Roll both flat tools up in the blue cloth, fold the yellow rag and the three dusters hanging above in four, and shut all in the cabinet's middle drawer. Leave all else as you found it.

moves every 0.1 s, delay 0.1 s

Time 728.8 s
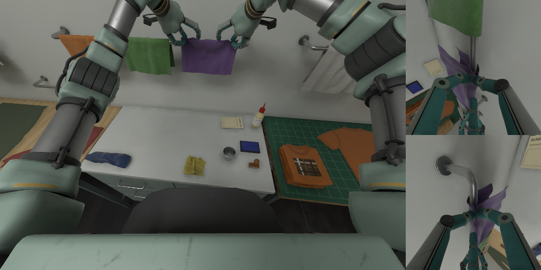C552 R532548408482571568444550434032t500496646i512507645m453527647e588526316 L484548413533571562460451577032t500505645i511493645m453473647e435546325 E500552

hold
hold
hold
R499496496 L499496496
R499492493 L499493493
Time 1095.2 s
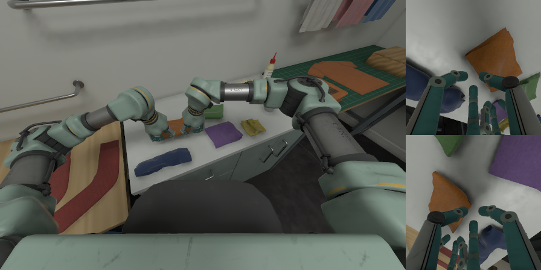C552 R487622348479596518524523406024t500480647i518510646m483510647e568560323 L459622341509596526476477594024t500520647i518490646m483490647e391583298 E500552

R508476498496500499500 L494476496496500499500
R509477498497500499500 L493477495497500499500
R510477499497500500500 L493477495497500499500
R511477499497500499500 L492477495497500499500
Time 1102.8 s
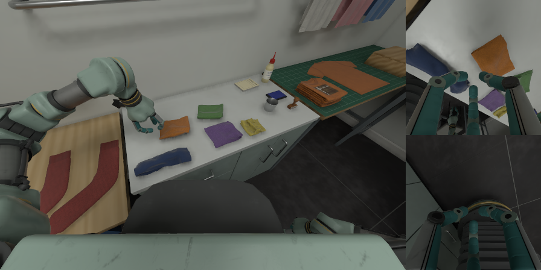C552 R606700256499600500450500413024t500480647i518510646m483510647e641586229 L452605338511598517476486596024t500520647i518490646m483490647e385567299 E500552

hold
hold
hold
hold
R499498499 B500497501
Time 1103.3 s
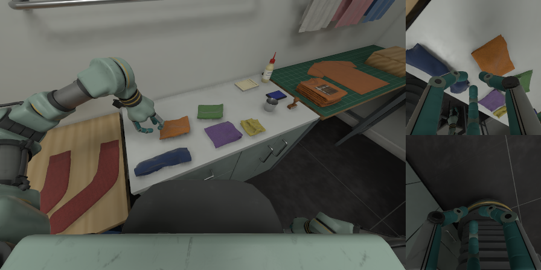C552 R605701256500600500450500413024t500480647i518510646m483510647e641587228 L452605338511598517476486596024t500520647i518490646m483490647e385567299 E500552

B501492503
B503485506
B504478509
B505471512
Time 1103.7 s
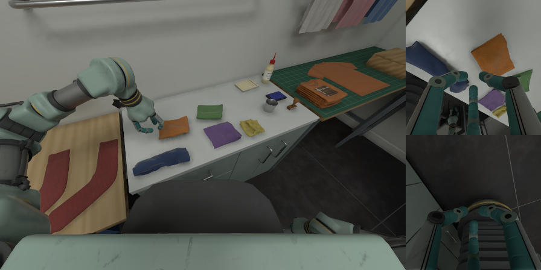C552 R608697261500600500451500413024t500480647i518510646m483510647e644584233 L454603342512598518475486596024t500520647i518490646m483490647e387565302 E500552

B506465515
R501500499500500500500 B507459518
B508454520
B509449522
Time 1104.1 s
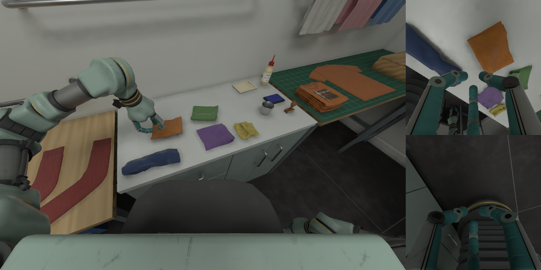C552 R611691260500600500451500413024t500480647i518510646m483510647e646578233 L457596341511598517475486596024t500520647i518490646m483490647e390558301 E500552

B510445523
B511440525
B512436527
B512433528
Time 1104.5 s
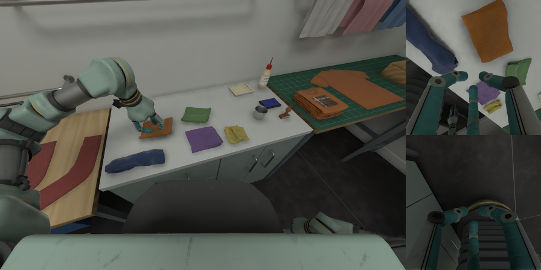C552 R610697260500600500452500412024t500480647i518510646m483510647e646584233 L456602340511598518474486596024t500520647i518490646m483490647e389564299 E500552

B513431529
B513430530
B514429531
B514428531
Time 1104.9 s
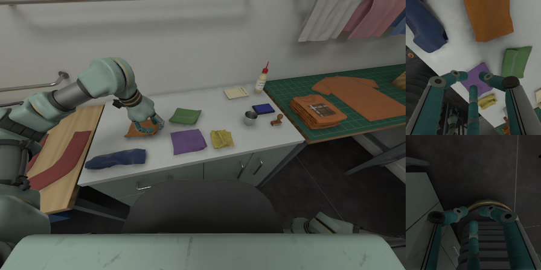C552 R607694264500600500451500413024t500480647i518510646m483510647e638580234 L454598346511598517476486596024t500520647i518490646m483490647e383561307 E500552

B514427531
B513428531
B513430530
B513432529
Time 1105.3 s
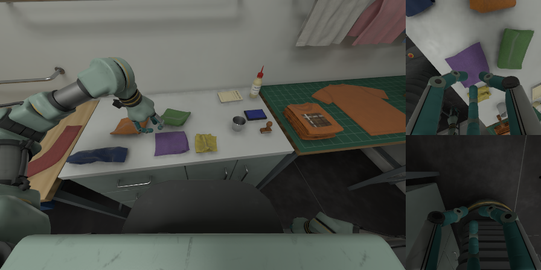C552 R613695261500600500452500412024t500480647i518510646m483510647e648581234 L458599341511598518474486595024t500520647i518490646m483490647e391562300 E500552

B512434528
B511437527
B511441525
B510445523
